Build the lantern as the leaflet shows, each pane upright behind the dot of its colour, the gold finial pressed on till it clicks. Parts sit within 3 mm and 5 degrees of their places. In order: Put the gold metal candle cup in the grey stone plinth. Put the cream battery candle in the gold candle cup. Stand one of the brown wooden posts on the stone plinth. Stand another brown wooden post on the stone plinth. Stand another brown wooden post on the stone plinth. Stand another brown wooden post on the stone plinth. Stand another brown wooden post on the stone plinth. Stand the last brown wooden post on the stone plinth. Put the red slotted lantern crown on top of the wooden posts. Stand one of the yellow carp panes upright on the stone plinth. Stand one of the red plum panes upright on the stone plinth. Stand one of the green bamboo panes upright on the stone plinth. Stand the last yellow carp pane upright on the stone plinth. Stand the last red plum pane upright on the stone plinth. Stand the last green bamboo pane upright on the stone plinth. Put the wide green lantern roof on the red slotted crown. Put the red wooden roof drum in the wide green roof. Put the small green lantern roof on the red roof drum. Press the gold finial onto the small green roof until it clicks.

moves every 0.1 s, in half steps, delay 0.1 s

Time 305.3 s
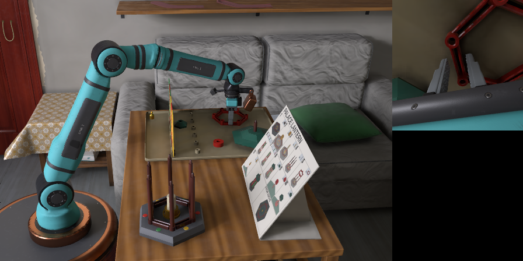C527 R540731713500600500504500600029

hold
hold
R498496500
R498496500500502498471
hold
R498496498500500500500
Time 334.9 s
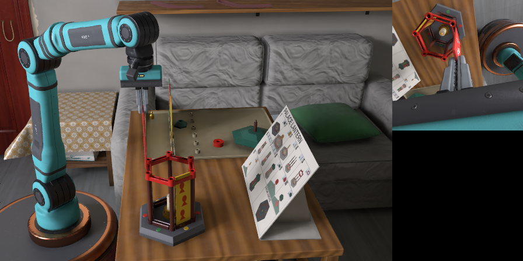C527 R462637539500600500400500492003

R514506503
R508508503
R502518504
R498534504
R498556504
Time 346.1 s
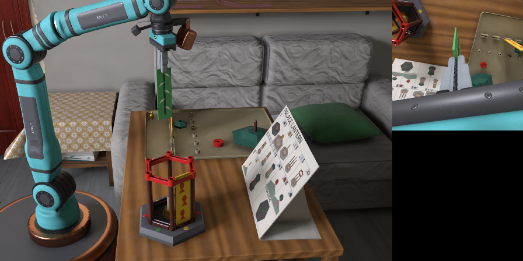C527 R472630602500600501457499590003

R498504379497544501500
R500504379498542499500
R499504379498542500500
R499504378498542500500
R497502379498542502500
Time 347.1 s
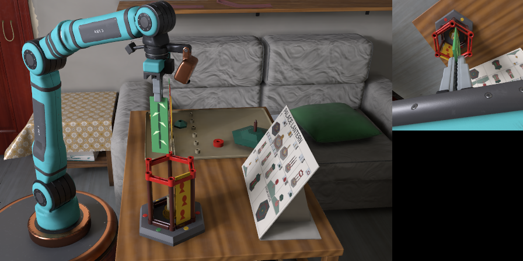C527 R472631546500600501526499597003

R499512403498524501500
R500514425
R499514454
R498512477
hold
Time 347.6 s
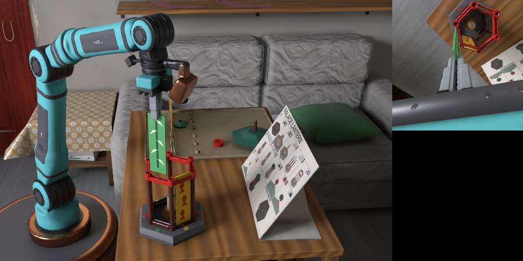C527 R472634525500600500542500591003

R498500501500502500500
hold
hold
hold
hold
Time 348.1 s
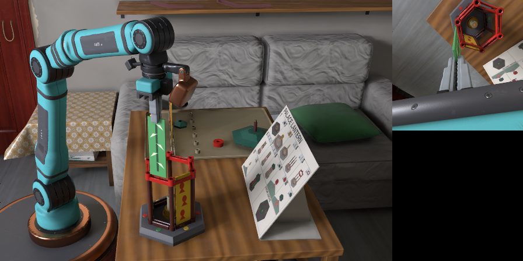C527 R472636523500600500543500590003

hold
hold
R499498507
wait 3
R499504503
R500510504
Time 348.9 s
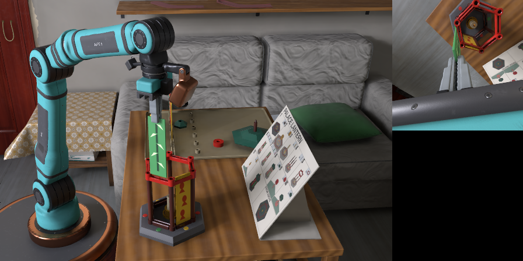C527 R472636524500600500543500590003

R502510510
R505506515
R504506514
R502512508
R497526504
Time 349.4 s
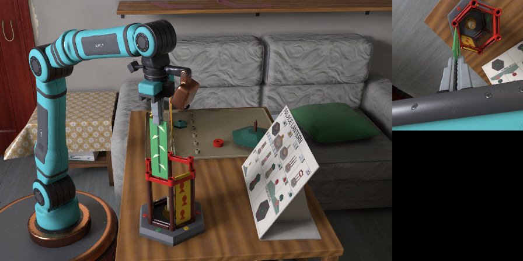C527 R474639526500600500543500590003

R496544502
R496568502
R499586503
R499602503
R497610504
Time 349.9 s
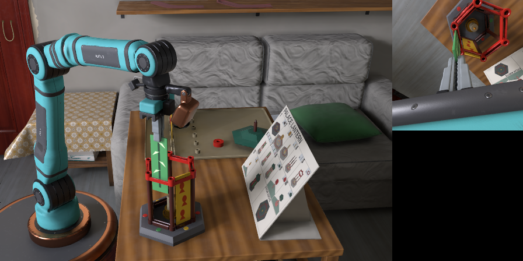C527 R473653526500600500543500590003

R497608504
R497600504
R499578503
R497560504
R497542504
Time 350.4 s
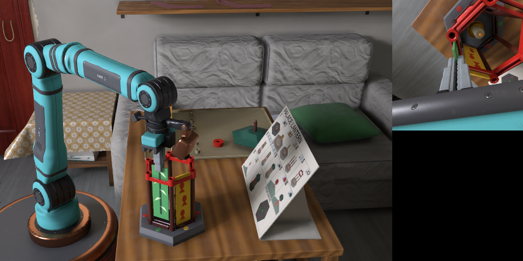C527 R473677526500600500543500590003

R499530503
R498516501
R498506501
hold
hold
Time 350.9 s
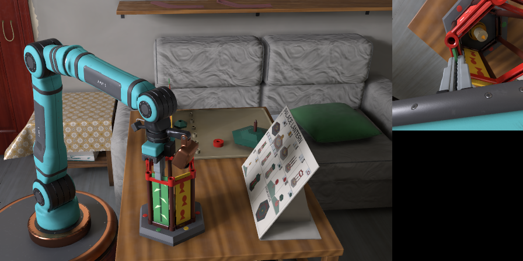C527 R473683526500600500543500590003

R499496503
R499496503500500500514
hold
hold
hold
R499494503
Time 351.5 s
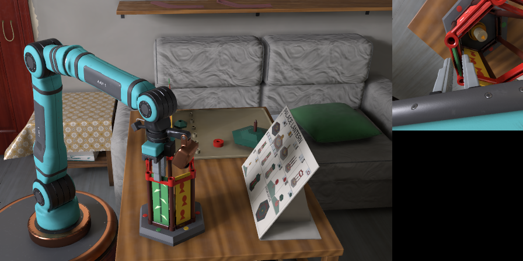C527 R473683526500600500543500590017

R499476507
R499458516
R498450543
R498456572500502500500
R498472600500510500500
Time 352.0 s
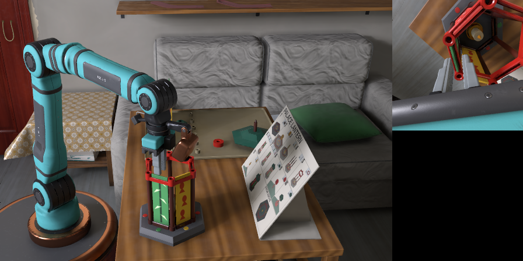C527 R473677529500600500543500591017

R499484618500518500500
R500494625500524500500
R499500628500526500500
R498504627500528500500
R498504628502528499503
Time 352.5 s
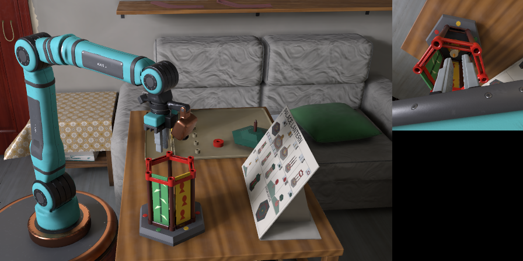C527 R473674555499600500555501584017

R498504627502528499500
R500504628502526499500
R500506628500526500500
R499504627501526499500
R500504626501528499500
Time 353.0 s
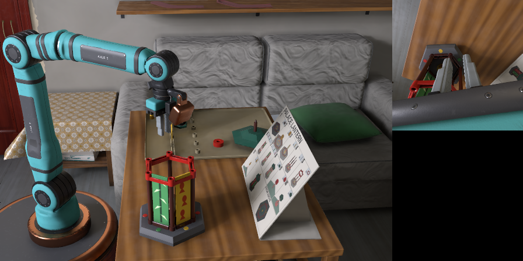C527 R473676584499600499572501570020

R500504626501528499500
R500506627501528498500
R498504628503526500500
R499506627502526501500
R500504627502526501500
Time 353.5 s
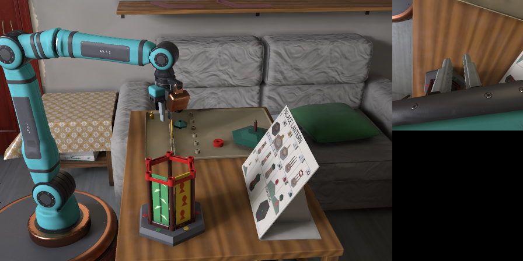C527 R474677614500600499585500552020

R501504626501528498500
R499504627503528499500
R499506626503528499500
R500506627502526501500
R500506626502526501500
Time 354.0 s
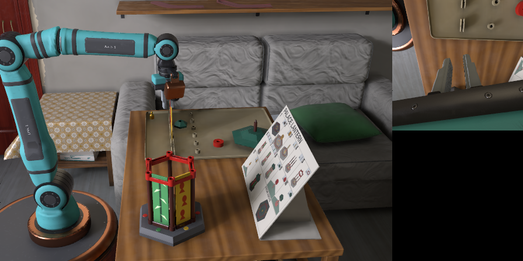C527 R474679643500600499595500532020

R499506625502526501500
R499508621502526500500
R500512614502524500500
R501514595
R500516572502506498500
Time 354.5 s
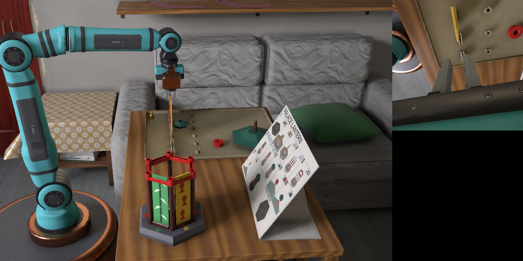C527 R474681672500600499599501511020

R500514546
R500512524
R499506508
hold
hold
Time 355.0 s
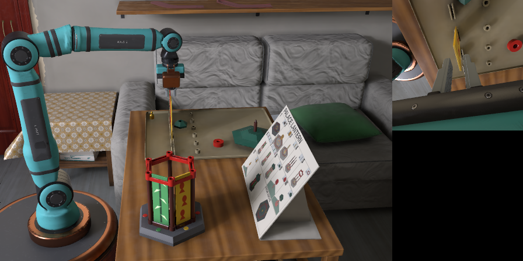C527 R474684682500600499600500509020

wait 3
R498498498
R498498496
hold
hold
R498498498
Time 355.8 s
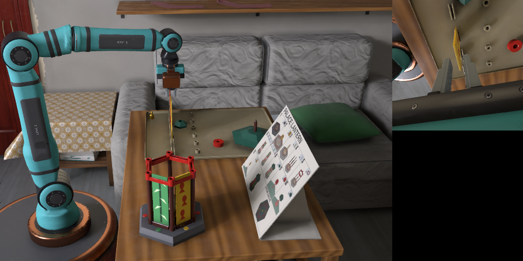C527 R474684682500600500600500509020

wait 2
R498512500
R498524500
R498528498
R498520498
hold
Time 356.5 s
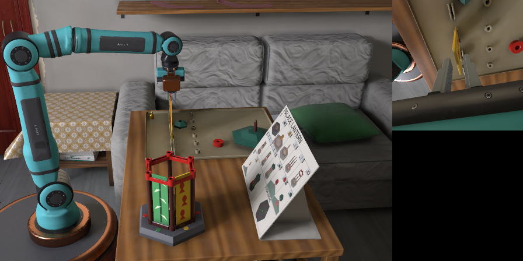C527 R474688682500600500600500509020

R498502500
hold
R498498500500500500480
hold
hold
hold
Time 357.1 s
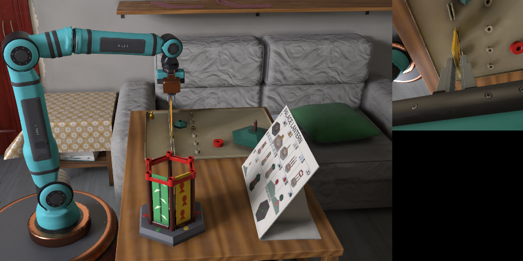C527 R474690682500600500600500509003

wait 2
R496474498
R496454496
R497442488
R498446474
R497448446500504500500
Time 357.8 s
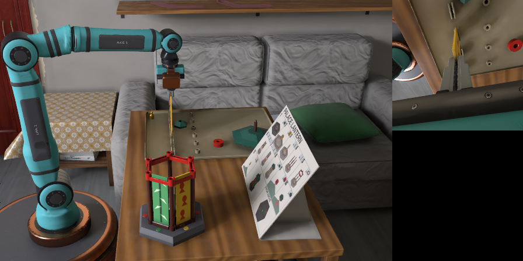C527 R474683681500600500600500509003

R495448417500510500500
R493448395500518500500
R493450387500526500500
R494452384498530500500
R494454384498530500500
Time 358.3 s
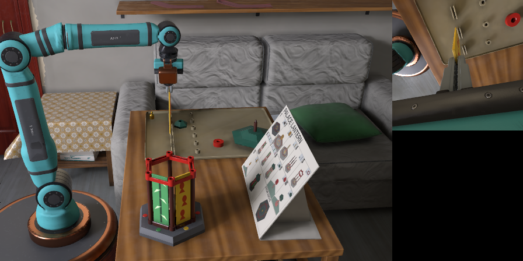C527 R473672663500600501600500499003

R495456384498530500500
R493456384498532500500
R493456384498532500500
R493456383498532500500
R495454383498532501500
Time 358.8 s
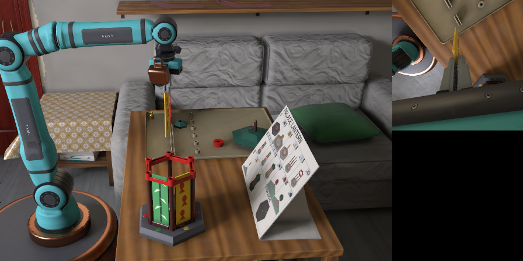C527 R472662636500600501597500474003

R495456382498532501500
R493454383498532501500
R494456382497532499500
R493456385497532499500
R496456385498532501500
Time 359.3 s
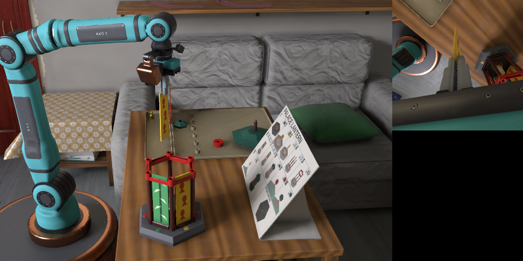C527 R471652608500600501587501450003

R495456385498532501500
R495456383498530501500
R494456384497530500500
R494456385499532501500
R496462387499532501500
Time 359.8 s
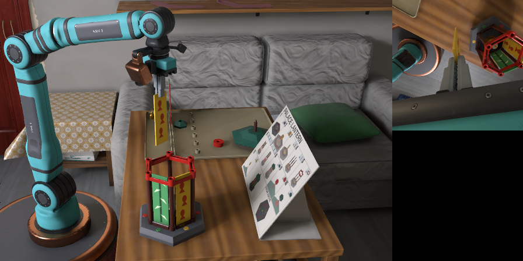C527 R470642581500600501572501430003

R496466393499528501500
R495476410497518500500
R495484431
R497494456
R499502474500502500500
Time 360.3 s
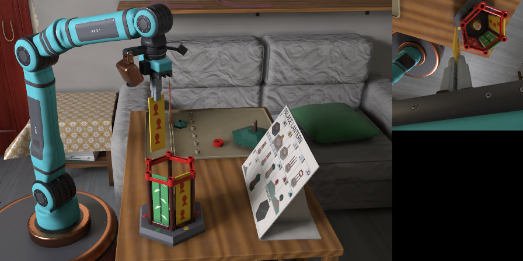C527 R470635558500600500558500418003

hold
hold
hold
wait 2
R498498503
R498498506
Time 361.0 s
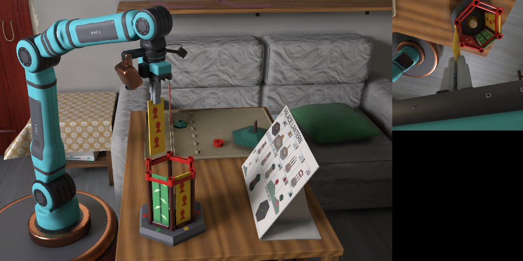C527 R470636555499600500557501418003

hold
hold
hold
R499504502
R500512500
R503512495
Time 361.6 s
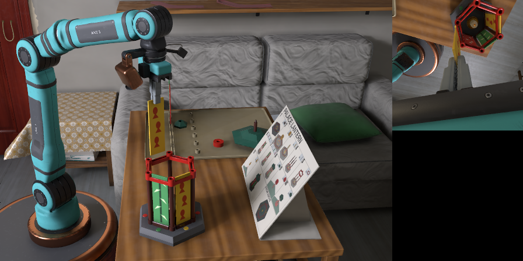C527 R470636555500600500557501418003

R507506490
R506506492
R502512497
R496526502
R496544502
